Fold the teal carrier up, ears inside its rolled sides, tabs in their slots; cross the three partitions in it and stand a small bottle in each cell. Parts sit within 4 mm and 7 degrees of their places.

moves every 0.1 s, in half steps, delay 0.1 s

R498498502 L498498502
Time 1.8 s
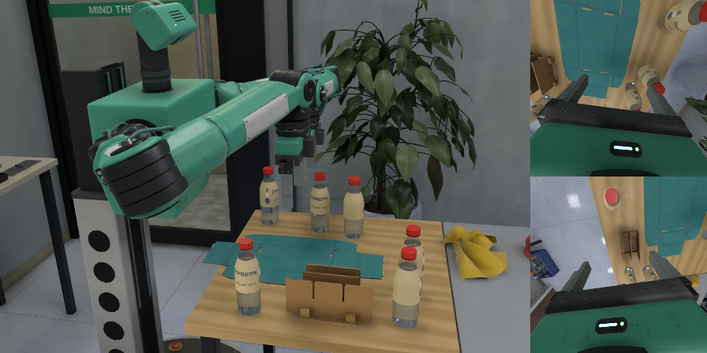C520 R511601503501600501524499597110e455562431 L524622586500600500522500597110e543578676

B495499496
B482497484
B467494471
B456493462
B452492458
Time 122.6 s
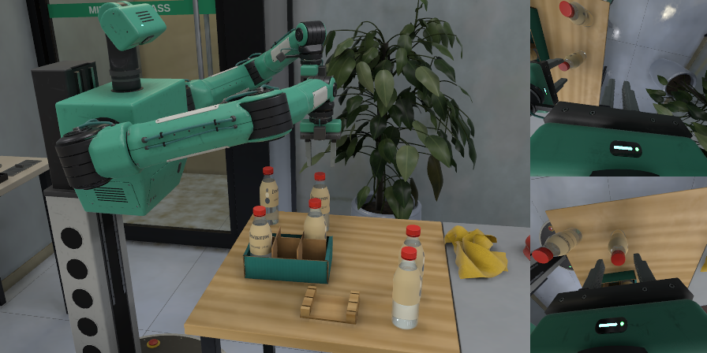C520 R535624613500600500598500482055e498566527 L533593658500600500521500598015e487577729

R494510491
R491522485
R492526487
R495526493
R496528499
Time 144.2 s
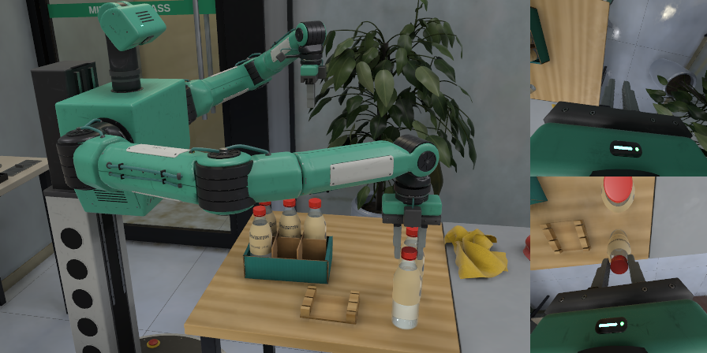C520 R570634496501600500599499483030e480579467 L533593658500600500521500598015e487577729

hold
hold
R496484501500500500494
R494462503
R479446516
R454442537e485468485
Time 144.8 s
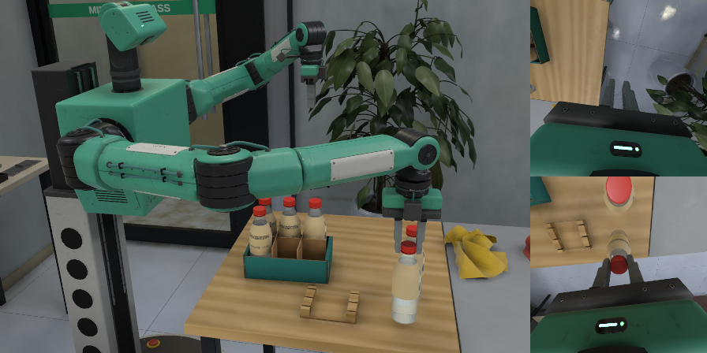C520 R568628498500600500599500483030e479576466 L533593658500600500521500598015e487577729

R434446551e477466478
R426454561
R424458563
R423458565
R423458565
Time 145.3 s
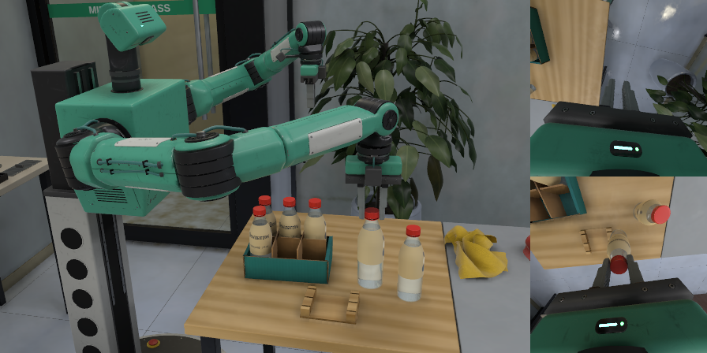C520 R549615514501600500599499483030e473568460 L533593658500600500521500598015e487577729

R423458565
R423460565
R421466566
R419476568502500500500e499482504
R418490570e501482508
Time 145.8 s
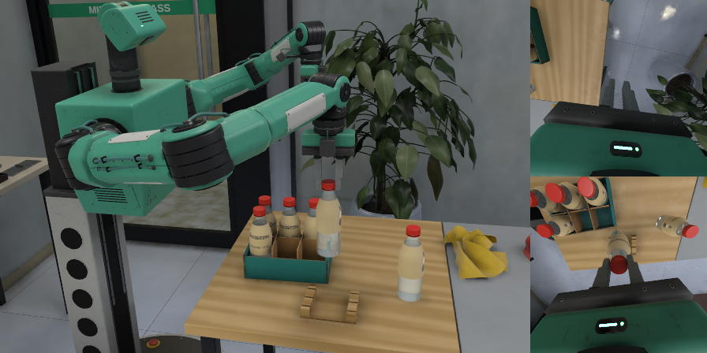C520 R527607532501600500599499483030e470563459 L533593658500600500521500598015e487577729

R421498568e506486511
R424500563e511490516
R437498553e511492514
R451498540e511494514
R468498524e508496511
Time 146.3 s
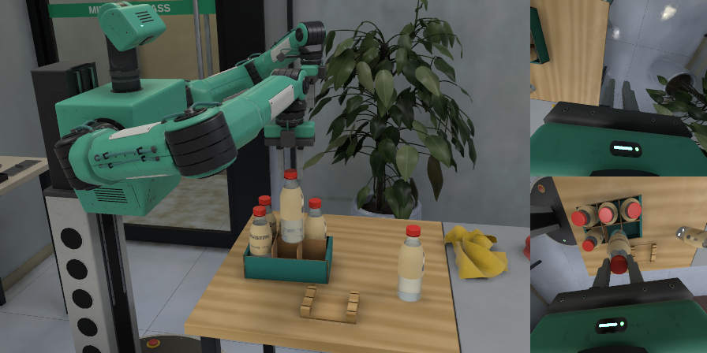C520 R509607548501600500599499483030e472559463 L533593658500600500521500598015e487577729

R485498509e505500507
Re502502502
hold
hold
hold
R500504500
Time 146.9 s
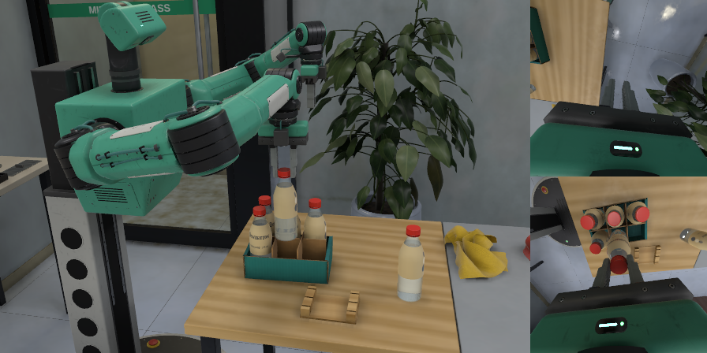C520 R508607549500600500599500483030e473559463 L533593658500600500521500598015e487577729

R502512500500500502500
R500518500
R498520500500500500500
R496524499
R496528499
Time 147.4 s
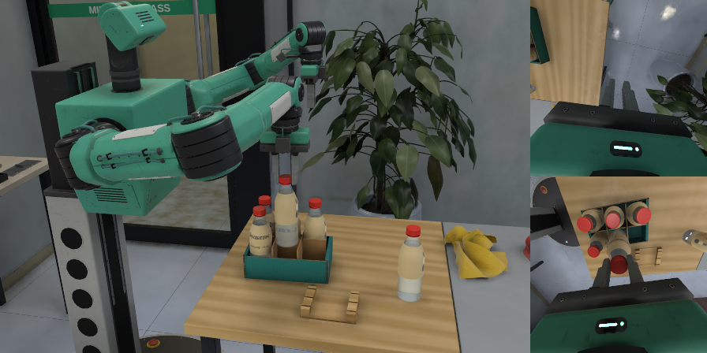C520 R509613549500600500599500483030e474562463 L533593658500600500521500598015e487577729

R498538498
R498548498e506522499
R496550499e506524501
R495548497e506528501
R496540499e504520499
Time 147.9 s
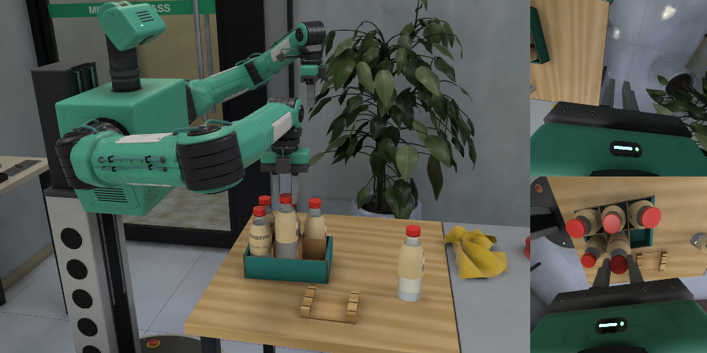C520 R509627549500600500599500483030e475569463 L533593658500600500521500598015e487577729

R498530498
R498522498
R498514498
R496506499
hold
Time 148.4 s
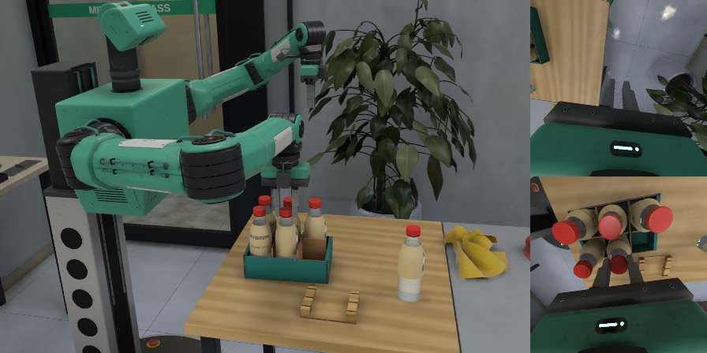C520 R509633549500600500599500483030e476572463 L533593658500600500521500598015e487577729

hold
hold
R498500498500500500514
hold
hold
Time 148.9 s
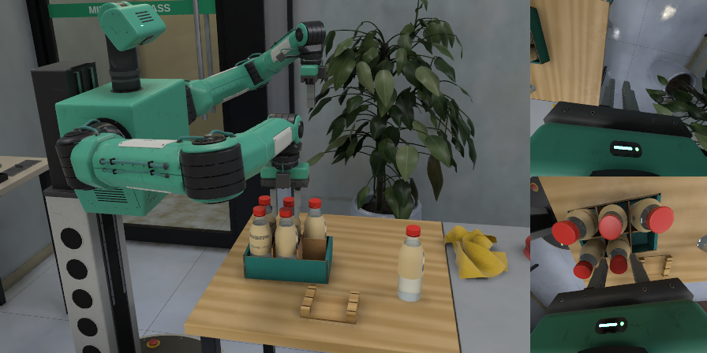C520 R509633549500600500599500483044e476572463 L533593658500600500521500598015e487577729

hold
R498494498
R498478498
R504460497
R524458487
R552468476
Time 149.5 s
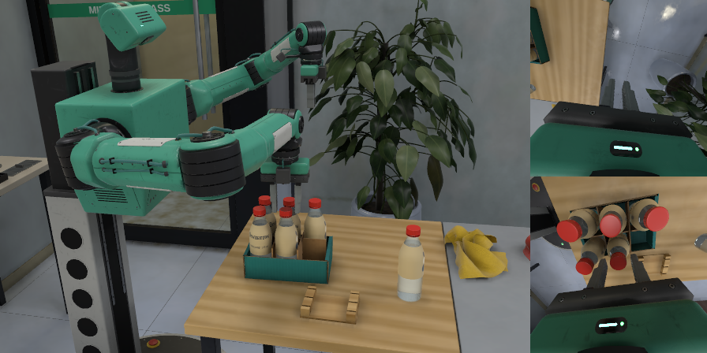C520 R510628549500600500599500483044e475569463 L533593658500600500521500598015e487577729

R579484465
R598494459500500500503
R606498456
R605498454e519502523
R605498454
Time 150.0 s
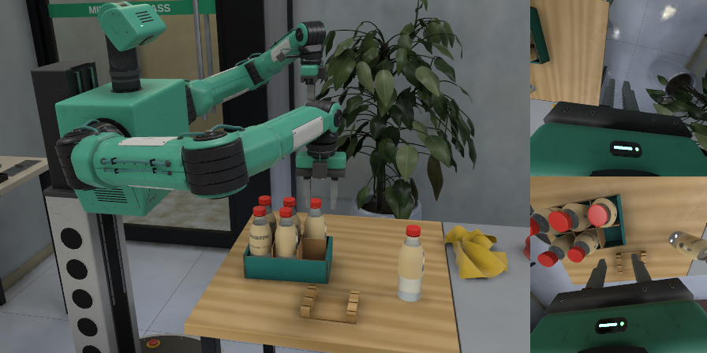C520 R535625539499600500599501483047e478570466 L533593658500600500521500598015e487577729

R608498455500500498504
R608498455
R604498456
R592498460
R579496465499500496504
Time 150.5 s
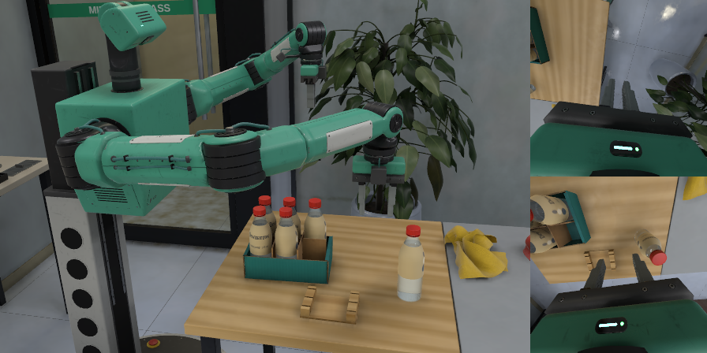C520 R564625527499600501598502483051e487573478 L533593658500600500521500598015e487577729

R564494472
R547496479
R524498489
hold
hold
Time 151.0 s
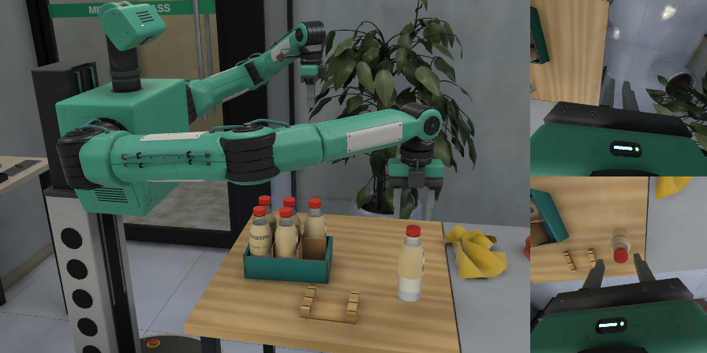C520 R578624522500600501599500483055e491574486 L533593658500600500521500598015e487577729

hold
hold
R500512498
R500524498498500500500
R497528496
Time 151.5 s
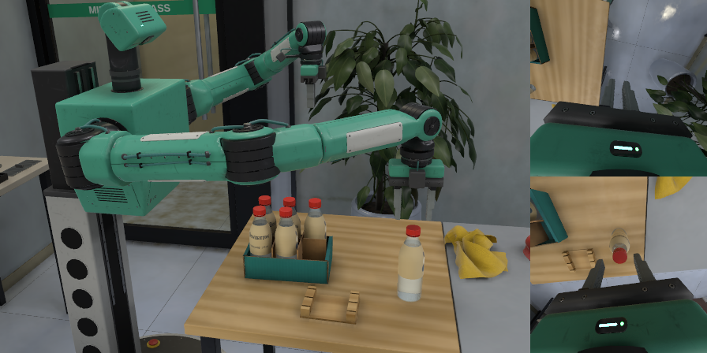C520 R578626522500600500599500483055e491575487 L533593658500600500521500598015e487577729

R497526496
R499526496
R499524496500498500500
R497514496
hold
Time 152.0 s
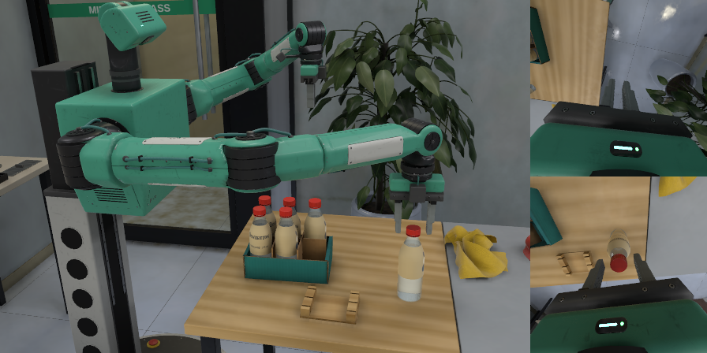C520 R578633521500600500599500483055e491578487 L533593658500600500521500598015e487577729

hold
R496498499500500498471
hold
hold
hold
